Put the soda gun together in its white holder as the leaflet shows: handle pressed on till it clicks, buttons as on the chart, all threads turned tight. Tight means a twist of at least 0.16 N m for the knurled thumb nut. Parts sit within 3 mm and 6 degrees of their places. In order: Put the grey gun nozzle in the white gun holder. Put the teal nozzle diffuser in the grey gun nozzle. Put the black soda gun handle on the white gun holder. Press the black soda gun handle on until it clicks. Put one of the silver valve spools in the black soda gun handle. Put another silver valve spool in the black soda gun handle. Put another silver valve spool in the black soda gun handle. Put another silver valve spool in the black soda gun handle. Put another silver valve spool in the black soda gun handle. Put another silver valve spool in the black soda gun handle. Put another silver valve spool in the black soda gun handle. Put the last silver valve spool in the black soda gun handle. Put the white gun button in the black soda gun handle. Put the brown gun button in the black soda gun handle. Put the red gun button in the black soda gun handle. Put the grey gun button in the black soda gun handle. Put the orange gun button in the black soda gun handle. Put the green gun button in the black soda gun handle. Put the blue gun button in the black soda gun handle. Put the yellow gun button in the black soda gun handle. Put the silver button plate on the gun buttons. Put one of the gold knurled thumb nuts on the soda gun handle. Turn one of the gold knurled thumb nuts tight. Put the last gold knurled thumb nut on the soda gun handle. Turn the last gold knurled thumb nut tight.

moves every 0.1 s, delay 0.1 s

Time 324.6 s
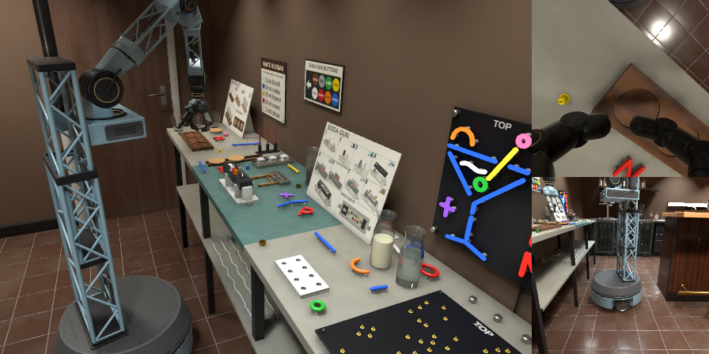C521 R408634760500600500409500541019t500478658i530623658m500520660r470624657e414476688

R465501557501473500500
R463501556501474500500
R461501555501475500500
R460501555501476500500
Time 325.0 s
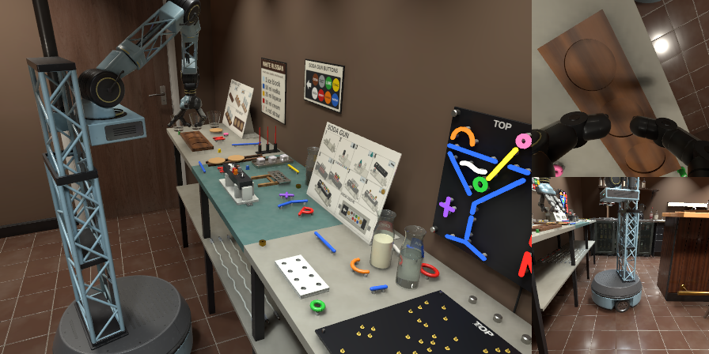C521 R393634784500600500400500504019t500478658i530623658m500520660r470624657e411488702

R460501555501478500500
R463502551501480500500
R467504546501483500500e485531529
R475508535501488500500e488529524
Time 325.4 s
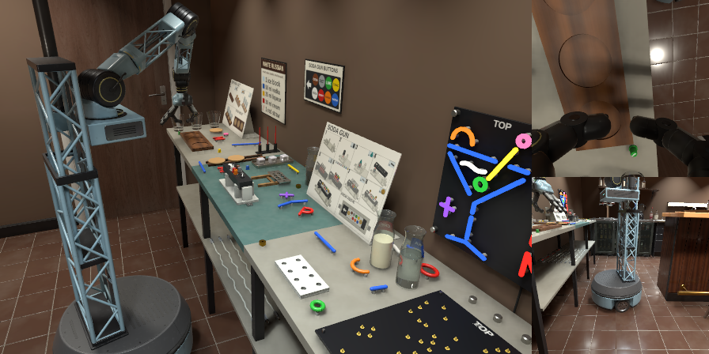C521 R377635805500600500404499473019t500478658i530623658m500520660r470624657e405501716

R481512526501492500500
R490511514
hold
R500500500501500500500
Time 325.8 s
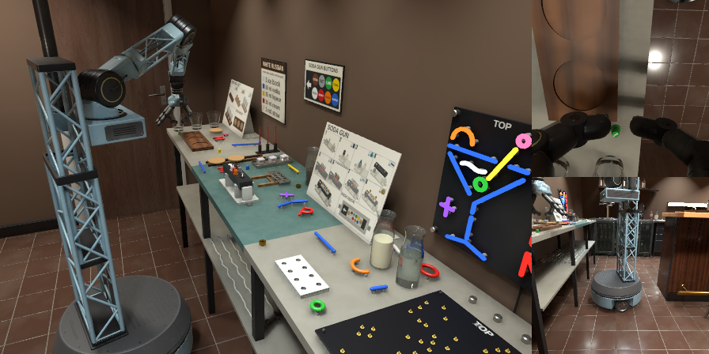C521 R370639815500600500407500463019t500478658i530623658m500520660r470624657e401508721

hold
hold
R497500509500499500500
R494500520500497500500
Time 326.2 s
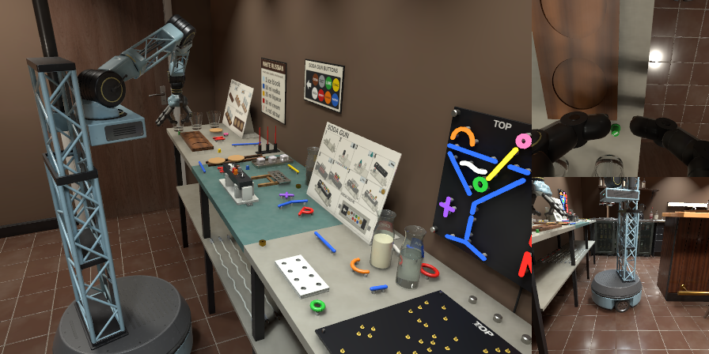C521 R370639815500600500407500463019t500478658i530623658m500520660r470624657e401509722

R490502530500495500500
R489505533500494500500
R490513529500494500500
R492521522501495500500
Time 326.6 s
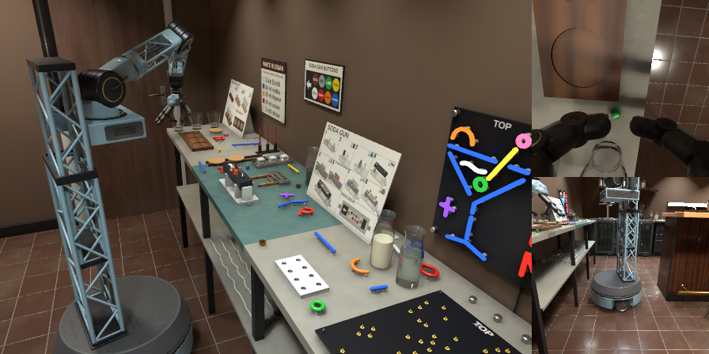C521 R366640827499600500410499456019t500478658i530623658m500520660r470624657e395519729

R495525513
R498523506
R500514502
hold
